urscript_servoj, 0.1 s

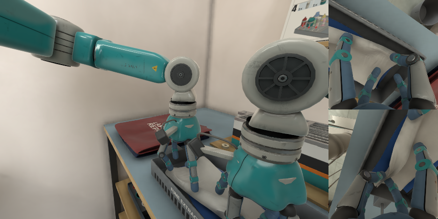R joints 78 9 -75 89 74 -89 131, 355 66 50, 1 0 -100, 80 -60 0, 0, tips 0 -3 120, 75 0 122, 0 11 120, -40 0 123. L joints 70 58 -78 109 -99 77 -151, 426 229 47, 0 -1 -100, -80 60 0, 29, tips 0 26 123, 76 0 122, 0 -16 123, -41 0 123. Torso joints 429. Base. Head 39 15. Camera 150 59 271, 75 61 -26, 63 -78 0
servoj([1.3628, 0.1523, -1.3151, 1.5466, 1.2928, -1.5453, 2.2784]) # right
rq_move(254) # right
set_thumb([0.000, -0.003, 0.120]) # right
set_index([0.075, 0.000, 0.122]) # right
set_middle([0.000, 0.011, 0.120]) # right
set_ring([-0.040, 0.000, 0.123]) # right
servoj([1.2266, 1.0075, -1.3628, 1.9052, -1.7256, 1.3431, -2.6281]) # left
rq_move(196) # left
set_thumb([0.000, 0.026, 0.123]) # left
set_index([0.076, 0.000, 0.122]) # left
set_middle([0.000, -0.016, 0.123]) # left
set_ring([-0.041, 0.000, 0.123]) # left
set_torso([0.429])
set_base([0.000, 0.000, 0.0000])
set_head([0.6791, 0.2612])

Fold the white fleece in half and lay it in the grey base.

rq_move(208) # right
set_thumb([0.000, -0.016, 0.124]) # right
set_middle([0.000, 0.021, 0.123]) # right
set_middle([0.000, -0.017, 0.123]) # left
set_ring([-0.042, 0.000, 0.123]) # left
set_base([0.000, 0.000, -0.0004])
